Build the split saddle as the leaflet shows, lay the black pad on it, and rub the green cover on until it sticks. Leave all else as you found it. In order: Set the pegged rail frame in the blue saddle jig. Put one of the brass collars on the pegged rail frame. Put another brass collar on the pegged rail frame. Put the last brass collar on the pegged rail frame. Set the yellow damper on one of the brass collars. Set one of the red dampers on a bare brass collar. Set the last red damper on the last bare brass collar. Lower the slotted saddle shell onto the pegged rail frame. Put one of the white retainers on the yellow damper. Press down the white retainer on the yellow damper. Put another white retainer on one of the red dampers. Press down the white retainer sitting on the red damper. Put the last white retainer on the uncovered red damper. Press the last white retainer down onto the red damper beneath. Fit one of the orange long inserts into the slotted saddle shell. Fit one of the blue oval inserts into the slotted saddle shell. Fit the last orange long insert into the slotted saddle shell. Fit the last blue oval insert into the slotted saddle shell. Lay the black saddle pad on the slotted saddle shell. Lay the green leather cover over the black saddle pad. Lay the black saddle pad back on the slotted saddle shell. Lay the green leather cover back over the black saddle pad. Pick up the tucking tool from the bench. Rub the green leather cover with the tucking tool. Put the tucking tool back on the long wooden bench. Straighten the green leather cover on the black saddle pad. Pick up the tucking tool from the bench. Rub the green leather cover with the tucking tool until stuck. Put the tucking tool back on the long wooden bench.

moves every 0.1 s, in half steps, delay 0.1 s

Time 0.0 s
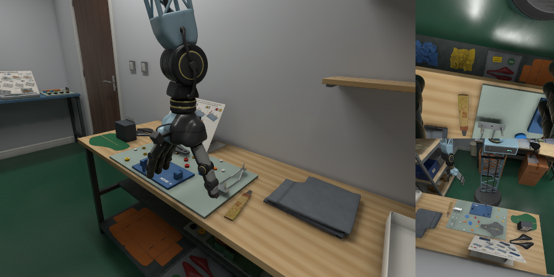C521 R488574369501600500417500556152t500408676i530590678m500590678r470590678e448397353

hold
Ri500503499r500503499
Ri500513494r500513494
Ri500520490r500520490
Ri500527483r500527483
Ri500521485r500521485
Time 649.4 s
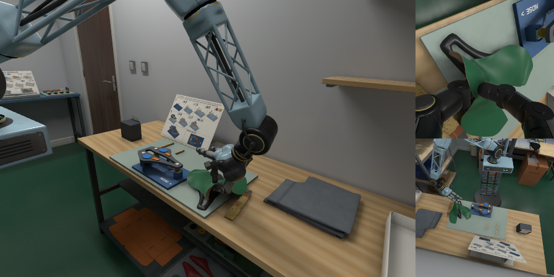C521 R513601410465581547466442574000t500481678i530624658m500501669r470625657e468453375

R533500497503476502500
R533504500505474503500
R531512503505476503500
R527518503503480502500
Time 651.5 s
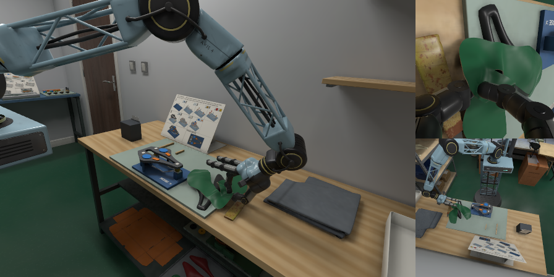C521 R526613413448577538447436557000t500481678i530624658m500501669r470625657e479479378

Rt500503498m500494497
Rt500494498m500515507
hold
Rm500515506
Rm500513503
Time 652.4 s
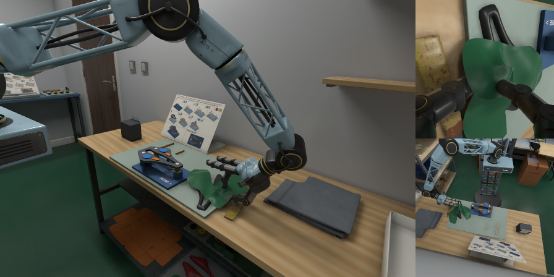C521 R526613413449577538447436557030t500475676i530624658m500528678r470625657e479479378

Rm500512500
Rm500511500
hold
hold
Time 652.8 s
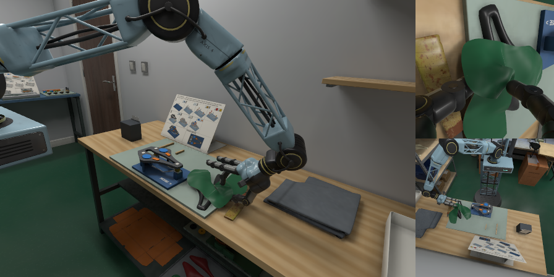C521 R526613413449577538447436557043t500475676i530624658m500541678r470625657e479479378

hold
R503500499
R509500496e501508506
R518500495
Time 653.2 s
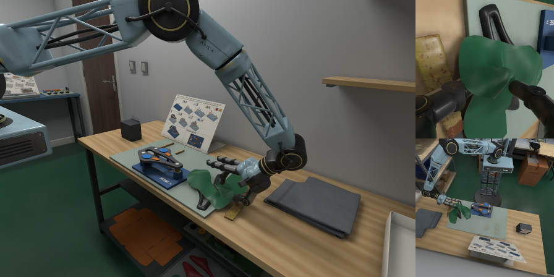C521 R527613412449577538447437557044t500475676i530624658m500542678r470625657e479480379

R524500496
R528496494499500497500
R530490493497504493500
R532482494493506489500
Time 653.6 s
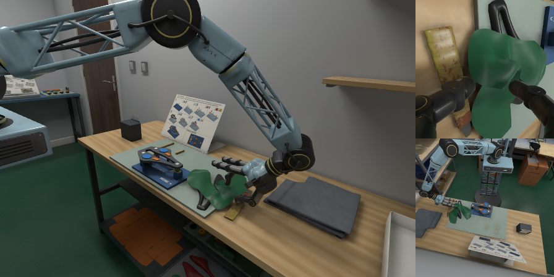C521 R533612411450578538447438558044t500475676i530624658m500542678r470625657e480482379

R529476499489510484500
R522470509487514483500
R513466520486518481500
R503466528484522480500
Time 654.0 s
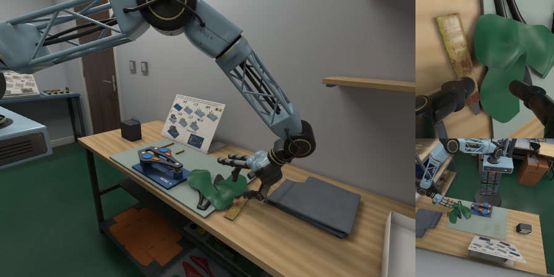C521 R538607413464586535447450568044t500475676i530624658m500543678r470625657e476471382

R495466537481524481500
R490468541480526483500
R492470542481528485500
R494474539480528487500e453450570
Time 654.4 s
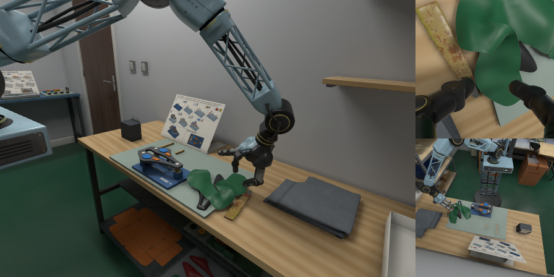C521 R537600421482594528457466584044t500475676i530624658m500543678r470625657e466456393

R498478537481526488500e457462572
R499482535483524489500
R501486529484522492500
R501488524485518493500
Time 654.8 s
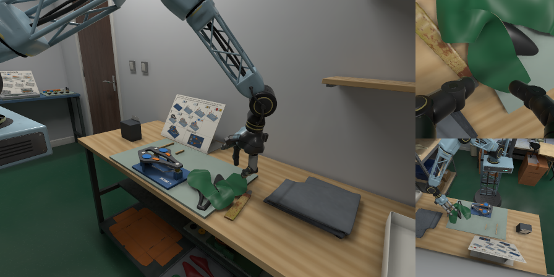C521 R538596428493598519472480594044t500475676i530624658m500543678r470625657e458449407

R500490522489516495500
R501492517490514496500
R503494514490512496500
R503494514492510497500
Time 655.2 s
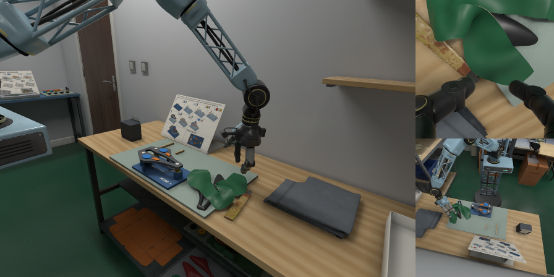C521 R538594431498599512482488598044t500475676i530624658m500543678r470625657e454448415

R499496509496506500500
hold
hold
hold
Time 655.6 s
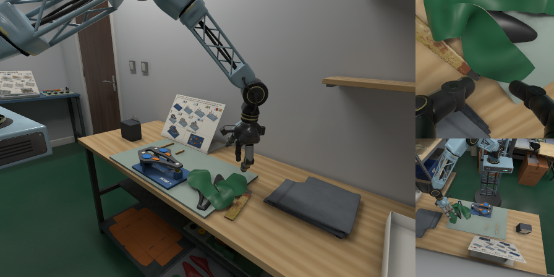C521 R538594432498600510484490598044t500475676i530624658m500543678r470625657e453448418

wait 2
R500502507498506499500
R498502515496514500500
R496502521496520500500
R496502521496524500500
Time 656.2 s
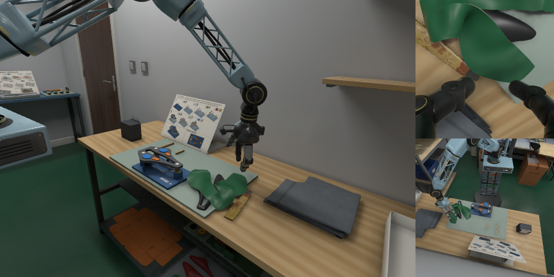C521 R538594435499600508491492599044t500475676i530624658m500543678r470625657e451449421

R494502520496524500500
R494502520496522500500
R495502518496520500500
R496502517496518500500
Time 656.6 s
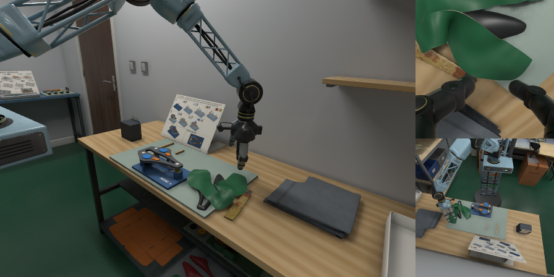C521 R537595439500600505509495599044t500475676i530624658m500543678r470625657e449451428

R496504517496518500500
R495504518497520501500
R496504517497522501500
R496504517497522501500e489516533
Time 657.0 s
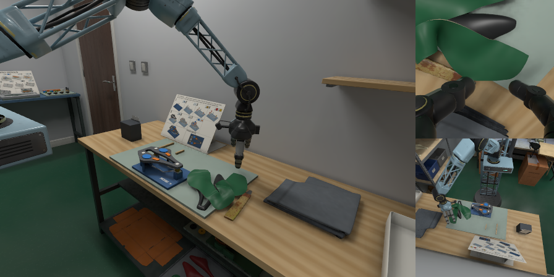C521 R536596442501600503523497597044t500475676i530624658m500543678r470625657e447453433

R495506516497522501500e490516531
R496508514497520501500
R498506511497518501500
R497506512497518501500
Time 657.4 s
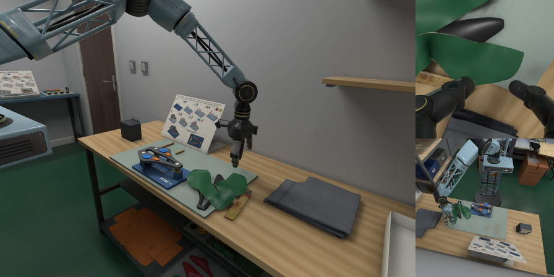C521 R535597446500600501539499592044t500475676i530624658m500543678r470625657e445456439

R496508517497522501500
R498508515499526502500
R497508512500522500500
R495506511500516500500
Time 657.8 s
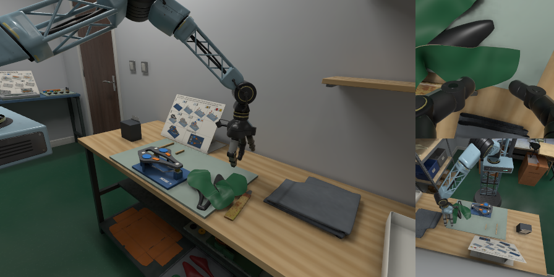C521 R535599449499600500554501584044t500475676i530624658m500543678r470625657e444459442

R496502507500510500500
hold
R501500498
hold
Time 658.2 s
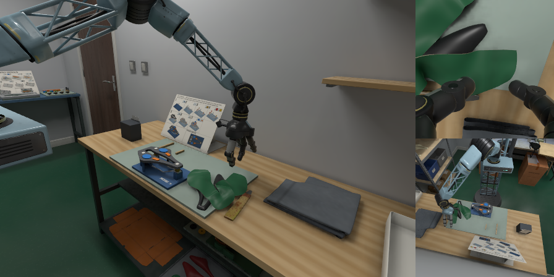C521 R534599450499600500559501581044t500475676i530624658m500543678r470625657e443459443

R500500500500506500500
R500500500498538499500
R500500500498574499500e484520533
R499500502498590499500
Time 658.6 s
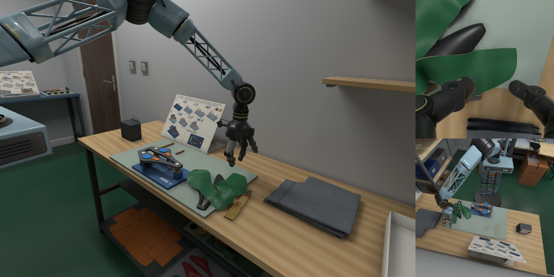C521 R534599450500600499573501568044t500475676i530624658m500543678r470625657e442461447

R500500500498592499500
R501500498500590500500e484526533
R500500500500590500500
R499500502498588499500
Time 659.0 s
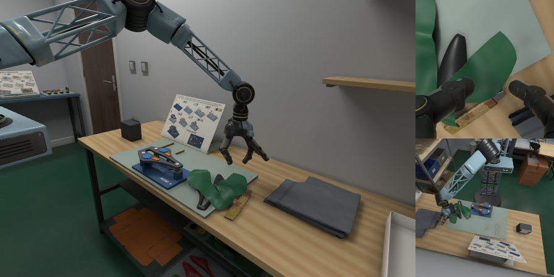C521 R534599450499600500600501505044t500475676i530624658m500543678r470625657e438467454

R498500499498588499500e480532535
R501500498498588499500
R499502502498588499500e483532530
R500500500498588499500
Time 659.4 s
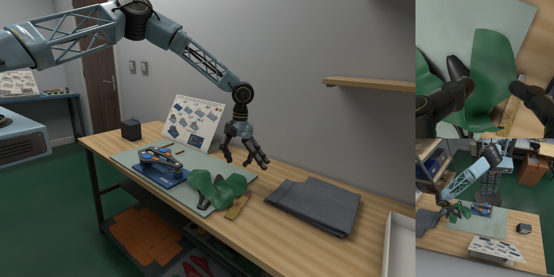C521 R534599450499600499582500442044t500475676i530624658m500543678r470625657e434473460

R500500500498588499500e488528523
R502500501498586499500
R500500500498584499500e490528520
R500500500500584500500
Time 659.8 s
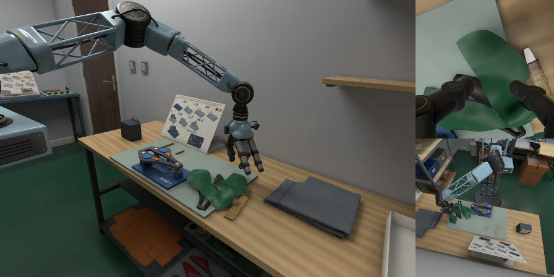C521 R534599450499600499529499404044t500475676i530624658m500543678r470625657e432479465

R500500500501582498500
R500500500498554499500e493516512
R500500500498520499500
hold
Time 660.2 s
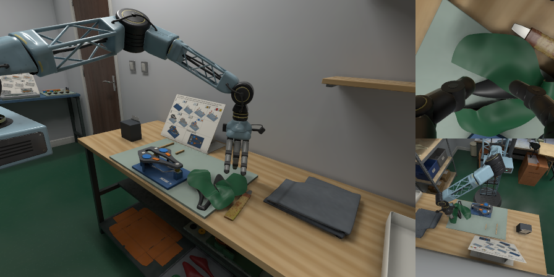C521 R534599450499600499481499402044t500475676i530624658m500543678r470625657e430482467

R499500497500500500500
hold
R500500500t500492500m500494500
Rt500481501m500493502
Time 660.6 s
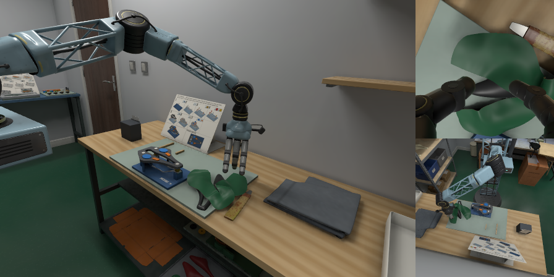C521 R534599450499600499481499402044t500475676i530624658m500542678r470625657e430482467

Rt500481500m500493502
Rt500481500m500492502
Rm500490500
Rm500489499
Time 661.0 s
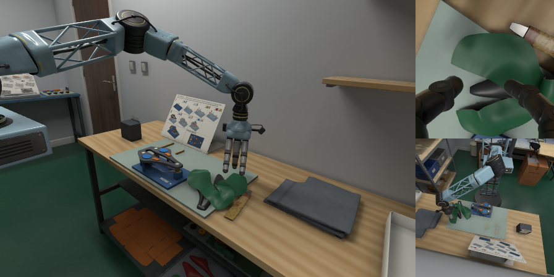C521 R534599450499600499481499402055t500455676i530624658m500533680r470625657e430482467

Rm500488499
Rm500489499
Rm500490499
hold
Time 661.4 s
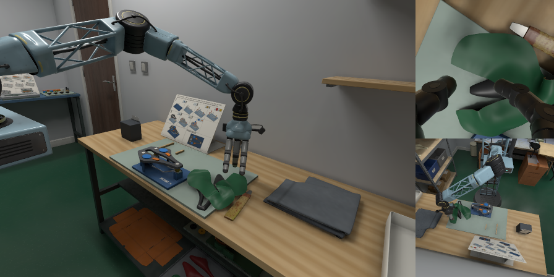C521 R534599450499600499481499402046t500450676i530624658m500519679r470625657e430482467

hold
R500502500503504499500
R499504502503510499500
R499506502503514499500
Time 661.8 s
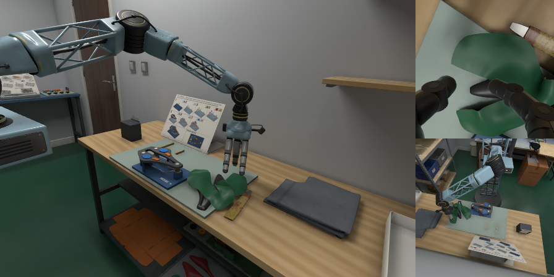C521 R534600450500600500479500402042t500450676i530624658m500515678r470625657e431482467

R498510503501518498500
R496516502500522500500
R496522502499524502500
R499530502499524502500e502530508
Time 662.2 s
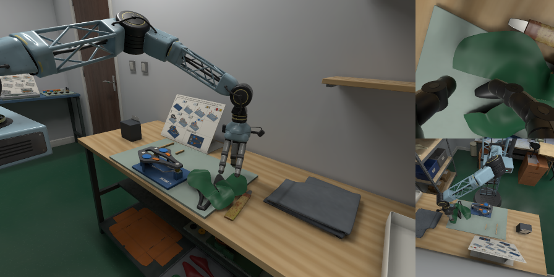C521 R534602451500600500465500406042t500450676i530624658m500515678r470625657e431484468

R499534502498522499500e501532510
R500536500498518499500e502532508
R500534500500516500500
R501530498500512500500
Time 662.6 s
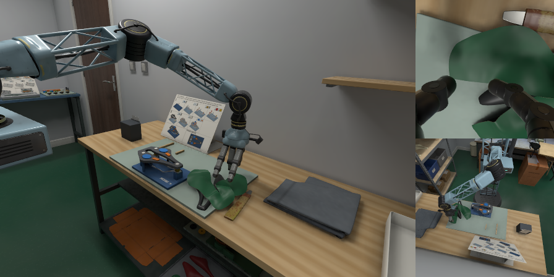C521 R534610451500600499451499413041t500450676i530624658m500515678r470625657e431491469

R499524497500508500500
R498512499500506500500
hold
hold
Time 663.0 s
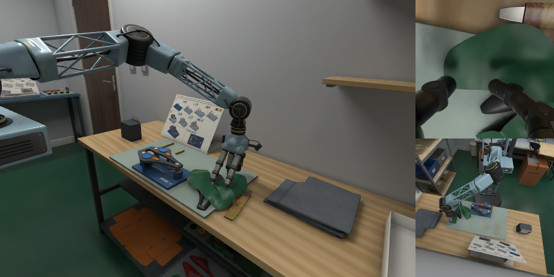C521 R534614451499600499445499416041t500450676i530624658m500515678r470625657e432493469

hold
R502508501500506500500
R504516500500514500500
R504520500500518500500
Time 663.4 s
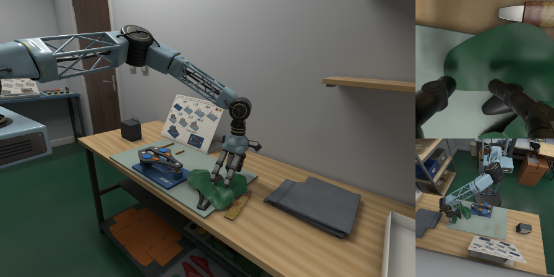C521 R534616451499600499441499419041t500450676i530624658m500515678r470625657e432495469

R503520502500518500500
R501516503500512500500
R502514501
R500512500
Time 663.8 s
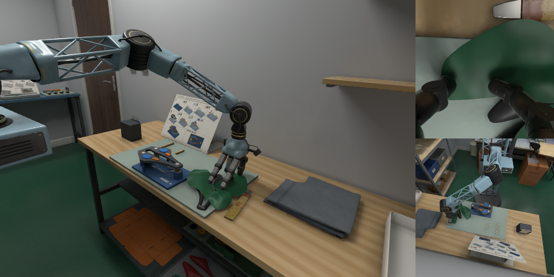C521 R535619451499600500434499425041t500450676i530624658m500515678r470625657e433497469

R500510500
R500512500
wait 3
Rt500513500
Rt500519501
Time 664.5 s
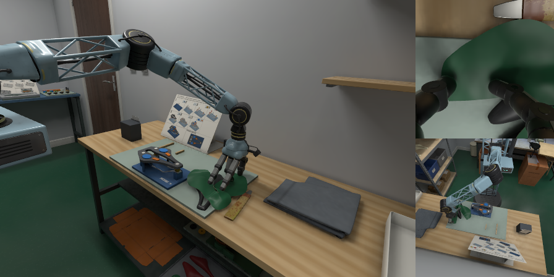C521 R535619451500600500434500425041t500450676i530624658m500515678r470625657e434497469

hold
Rt500519500
Rt500520498
hold
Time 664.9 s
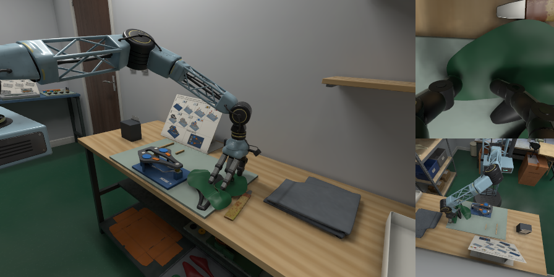C521 R535619452501600501434501425033t500460678i530624658m500516679r470625657e433497469

hold
R494512494495500504500
hold
hold
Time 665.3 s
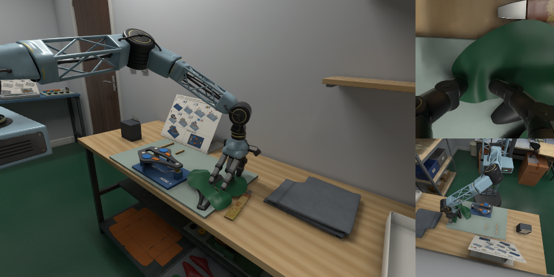C521 R535619452501600501434501425025t500467677i530624658m500515678r470625657e433497469

hold
R494512494
R494510494
R494508494
hold
Rt500508499
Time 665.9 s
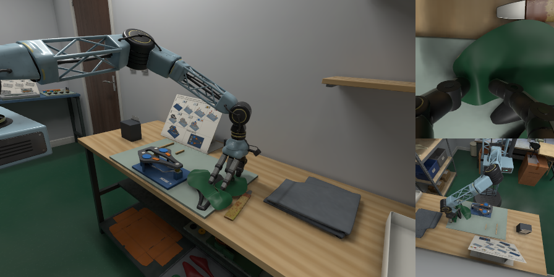C521 R535619451501600501434501425022t500470677i530624658m500515678r470625657e433497469

hold
hold
Rt500514499m500496500
hold
hold
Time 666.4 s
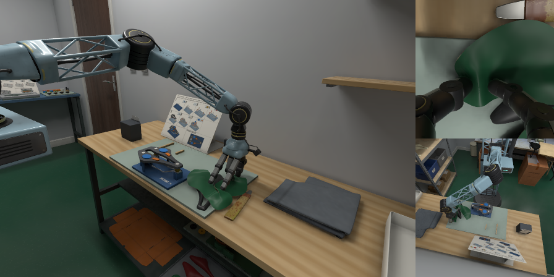C521 R535619452501600500434501425014t500475677i530624658m500512678r470625657e433497469

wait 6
R496508495
hold
hold
R495506497t500504499
Rt500512497m500487494
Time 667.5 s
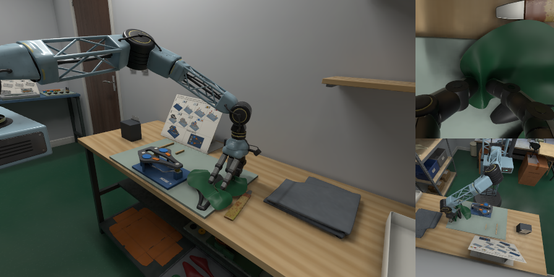C521 R535619451500600500434500425008t500480677i530624658m500511678r470625657e433497469

hold
Rm500489494
Rm500490494
hold
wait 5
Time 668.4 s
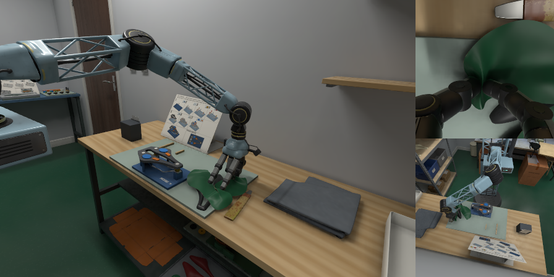C521 R535619451500600500434500425000t500483677i530624658m500506676r470625657e433497469

hold
R498502496
R498498496e499504502
R498490496m500489494e495502504
R498482499498500499500
R494476498499500494500
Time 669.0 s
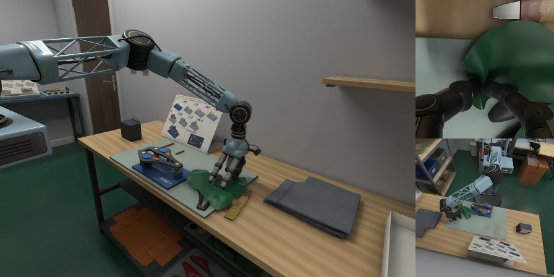C521 R535617451500600499434499425000t500484677i530624658m500507676r470625657e432497470

R490474496498500492500
R490476496498500492500
R489482498498500492500
R494488498498500492500
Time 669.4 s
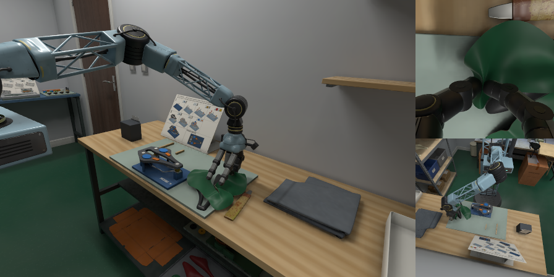C521 R533612450506600498434502425000t500484676i530624658m500507676r470625657e427492472

R496490500498498492500
hold
R498498499
hold
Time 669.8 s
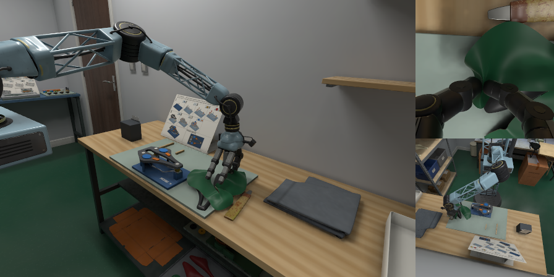C521 R532611450510600497435504424000t500484676i530624658m500507676r470625657e424490474

hold
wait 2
Rr500491508
Rr500486512
Rr500486511
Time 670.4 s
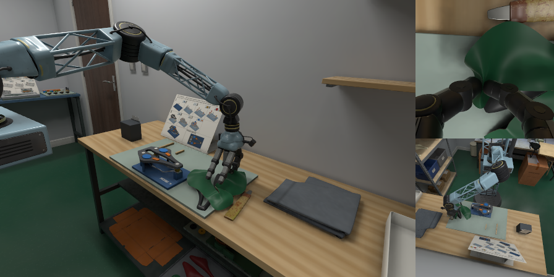C521 R532611450510600497435504424000t500484676i530624658m500507676r470617663e424490474

Rr500487509
Rr500489507
hold
Rr500494504
